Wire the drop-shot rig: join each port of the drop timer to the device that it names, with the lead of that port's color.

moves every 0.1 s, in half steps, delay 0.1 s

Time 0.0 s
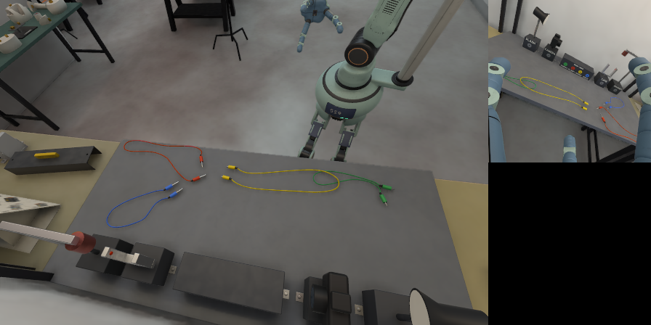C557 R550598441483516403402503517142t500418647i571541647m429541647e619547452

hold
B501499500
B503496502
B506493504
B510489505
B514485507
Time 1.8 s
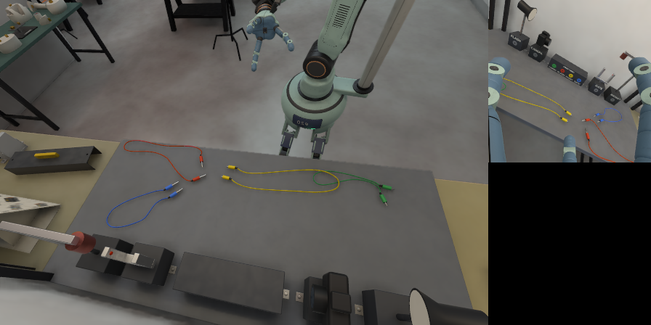C557 R505598418496516401400502505142t500418647i571541647m429541647e572547437

B535462518
B534462518
B533464517
B532466517
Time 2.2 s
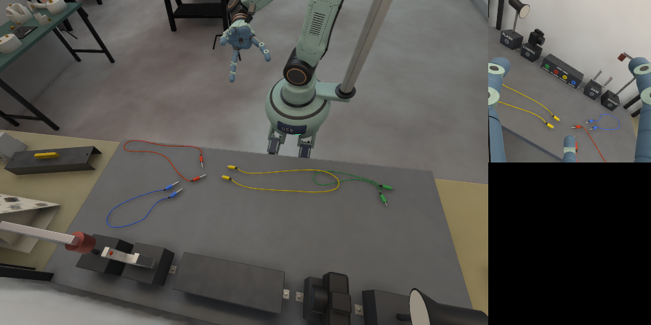C557 R486598405501516401400503499142t500418647i571541647m429541647e552547429

B530467516
B529468515
B526471514
B525473513
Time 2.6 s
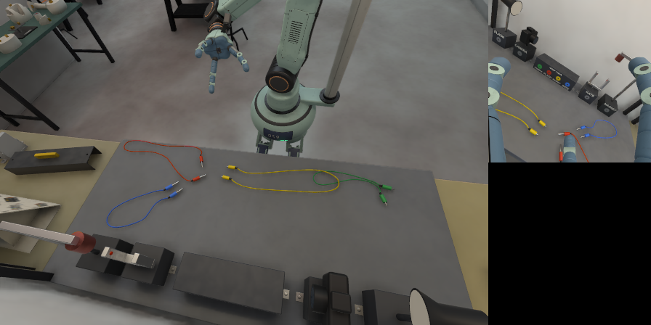C557 R470598394506516402400503494142t500418647i571541647m429541647e535547420

B522475512
B519478510
B516481509
B513485507
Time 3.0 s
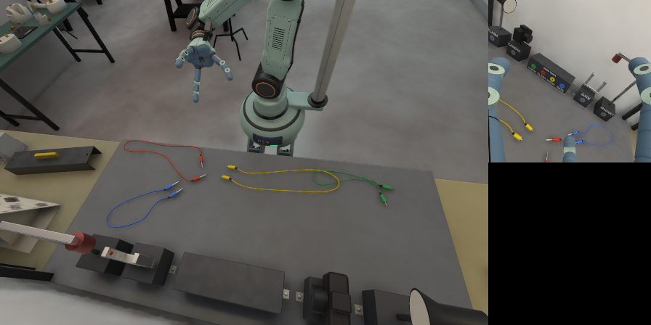C557 R458598385510516402400503491142t500418647i571541647m429541647e523547414

B510489505
B507492503
B504496502
hold
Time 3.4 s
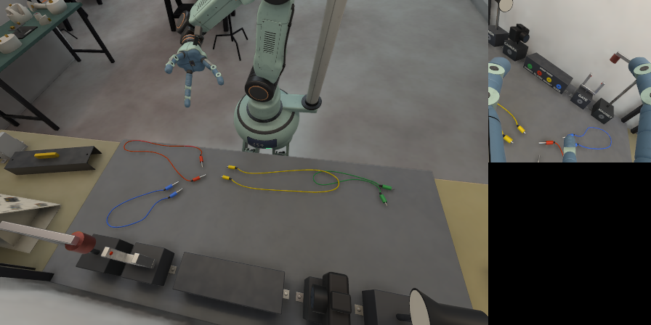C557 R453598381511516402401503489142t500418647i571541647m429541647e517547410

hold
hold
hold
hold
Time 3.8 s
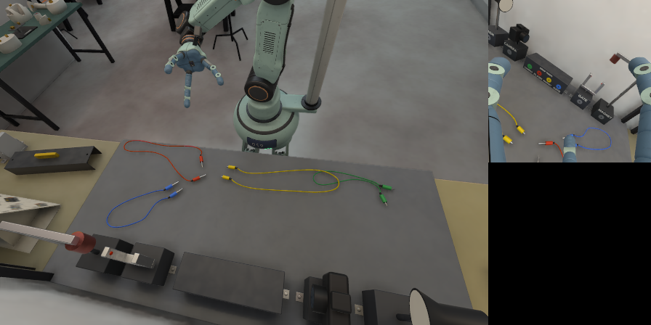C557 R453598380511516402401503489142t500418647i571541647m429541647e517547410

hold
E500501
E498512
E495525
E494531
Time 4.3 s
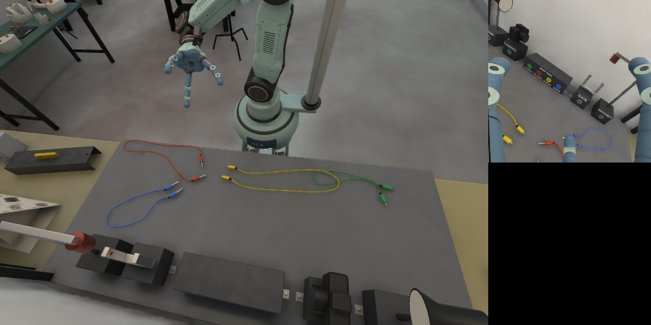C557 R453598380511516402401503489142t500418647i571541647m429541647e516547410

hold
hold
hold
hold
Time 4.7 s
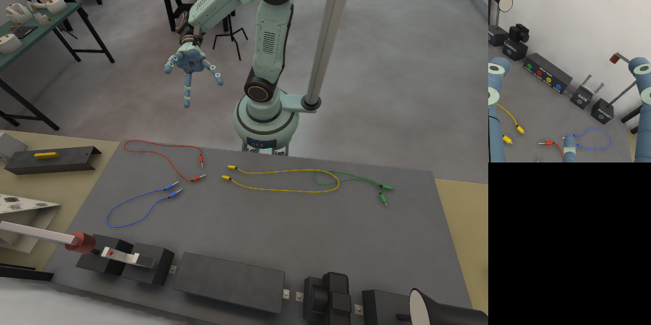C557 R453598380511516402401503489142t500418647i571541647m429541647e516547410

hold
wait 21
R489498499504494499500t500508500i493496500m507496500
R478500497507486496500t500512500i490494500m510494500
R471510488507480489500t500511500i490495500m510495500
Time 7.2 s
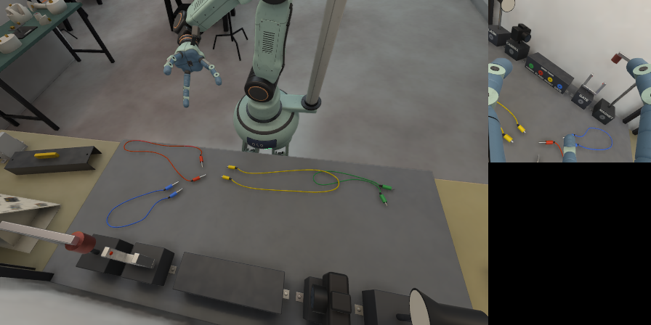C557 R452598380515518403401504486138t500423647i566538647m433538647e515547411

R470520480508476485500t500508499i491495499m509495499
R469528476509472482500t500506500i491495500m509495500
R469532474512470484500t500505500i491494500m509494500
R467534471515470487500t500506500i490494500m510494500
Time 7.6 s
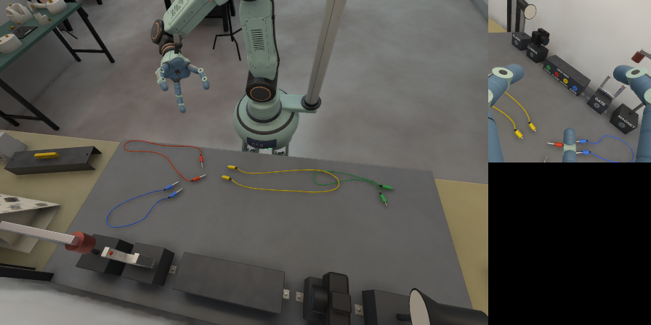C557 R446603376536521409407516467111t500434647i554532647m446532647e500546415

R469534470515470489500t500507500i490494500m510494500
R471536469517470493500t500508500i490494500m510494500
R469538468519470494500t500508500i490494498m510494498
R469538468520472498500t500508500i490494494m510494494
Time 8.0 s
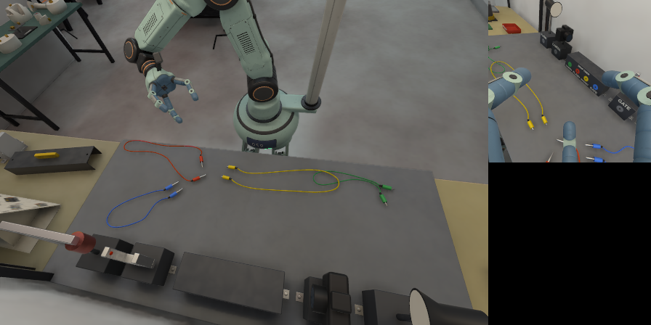C557 R440611369558529424419528449087t500443647i543524647m457524647e481549415

R471538467521472501500t500508500i490494490m510494490
R470540466524474503500t500508500i489494488m511494488
R470540466525474505500t500512494i490494491m510494491
R472540467525474507500t500512491i490495496m510495496
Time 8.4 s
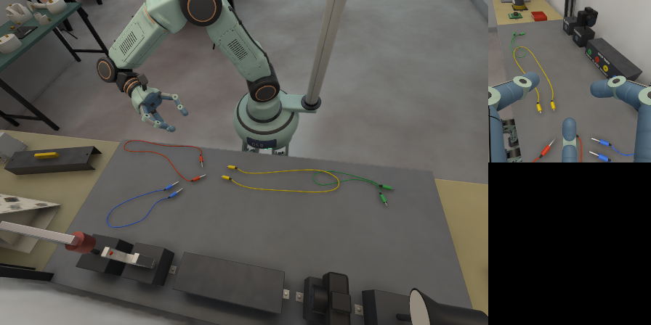C557 R434620363572540444431538438059t500453647i528516635m472516635e467555410

R472542465524476509500t500512489i493496499m507496499
R472542465524478509500t500512491
R472544465525478511500t500509495
R471546463526478515500t500507498
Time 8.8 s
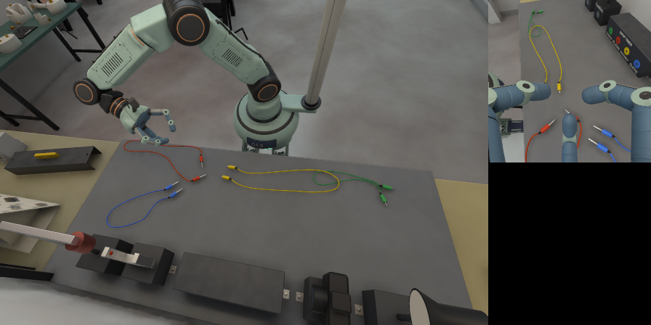C557 R428630356578553468441546434035t500470634i520512633m479512633e457563402

R471546463526480515500t500505499
R471548463526482517500t500494502i497499499m503499499
R471550461527484519500t500502500i500500499m500500499
R472552459525484519500i501500500m499500500
